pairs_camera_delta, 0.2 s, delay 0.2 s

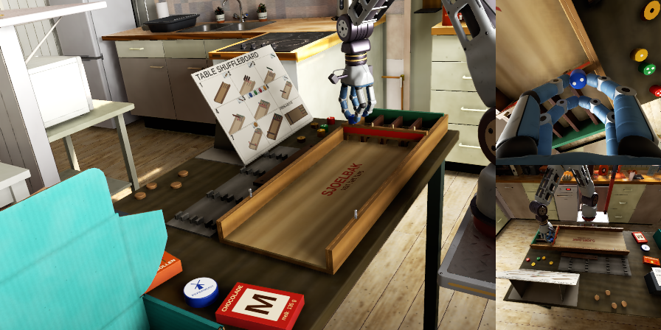R 321 -148 1401, 12 91 39, -45 -30 84, 20, tips 19 -18 146, 18 18 147, -18 6 142, -18 -6 142. Base. Camera 543, -12 -91 -39

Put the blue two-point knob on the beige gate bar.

position x=+1 y=+5 z=+2 grip=-2 thumb thumb_x=+0 thumb_y=+0 thumb_z=+0 index index_x=+0 index_y=+0 index_z=+0 middle middle_x=+0 middle_y=+0 middle_z=+0 ring ring_x=+0 ring_y=+0 ring_z=+0 | base forward=+0 left=+0 turn_left=+0.0
